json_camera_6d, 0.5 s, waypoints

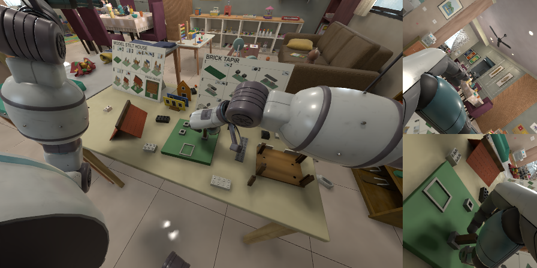R 17 -12 541, 12 27 95, -96 -22 18, 15, tips 21 34 153, 23 84 155, 9 55 85. L -370 -401 390, 31 -73 61, 94 34 -7, 119, tips 21 13 152, 30 -130 154, 6 -130 154. Base. Head 34 48. Camera 456, 0 -67 -74
{"right": {"position": [0.017, -0.012, 0.541], "rotation": [-0.261, 0.936, -0.234, -0.958, -0.222, 0.182], "gripper": 0.015, "thumb": [0.021, 0.034, 0.153], "index": [0.023, 0.084, 0.155], "middle": [0.009, 0.055, 0.085]}, "left": {"position": [-0.370, -0.401, 0.390], "rotation": [0.155, -0.598, -0.786, 0.938, 0.338, -0.073], "gripper": 0.119, "thumb": [0.021, 0.013, 0.152], "index": [0.030, -0.130, 0.154], "middle": [0.006, -0.130, 0.154]}, "base": [0.000, 0.000, 0.000], "head": [0.589, 0.831]}

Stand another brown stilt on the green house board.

{"right": {"position": [0.021, -0.033, 0.518], "rotation": [-0.261, 0.936, -0.234, -0.958, -0.221, 0.182], "gripper": 0.013, "thumb": [0.021, 0.034, 0.153], "index": [0.023, 0.082, 0.155], "middle": [0.009, 0.055, 0.092]}, "left": {"position": [-0.369, -0.400, 0.390], "rotation": [0.155, -0.598, -0.786, 0.938, 0.339, -0.073], "gripper": 0.119, "thumb": [0.021, 0.013, 0.152], "index": [0.030, -0.130, 0.154], "middle": [0.006, -0.130, 0.154]}, "base": [0.000, 0.000, 0.000], "head": [0.589, 0.831]}
